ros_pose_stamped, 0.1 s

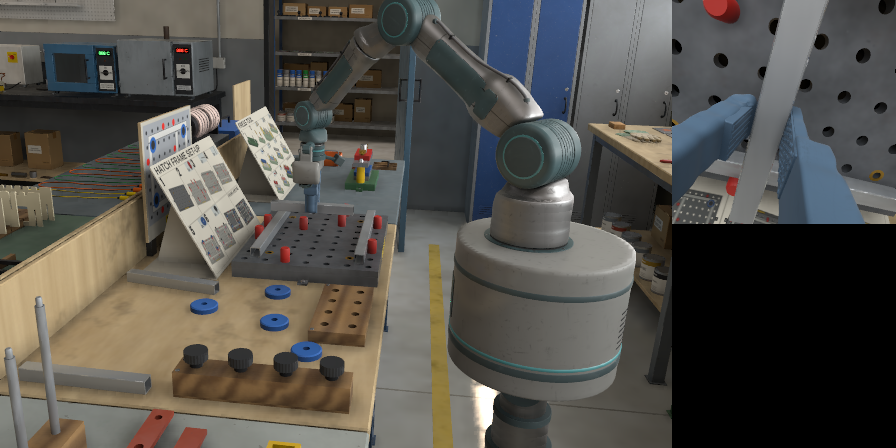R 625 -200 111, 0 1 -100, -30 95 1, 24. Base. Camera -126 1266 598, 40 -86 -31, -90 -43 2
pose: {position: {x: 0.6253, y: -0.1995, z: 0.1114}, orientation: {x: -0.154, y: 0.988, z: 0.005, w: 0.000}}
gripper: {position: 0.0243}
base: {forward: 0.0000, left: 0.0000, turn_left: 0.000}

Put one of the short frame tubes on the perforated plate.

pose: {position: {x: 0.6344, y: -0.2685, z: 0.1107}, orientation: {x: -0.150, y: 0.989, z: 0.002, w: 0.001}}
gripper: {position: 0.0135}
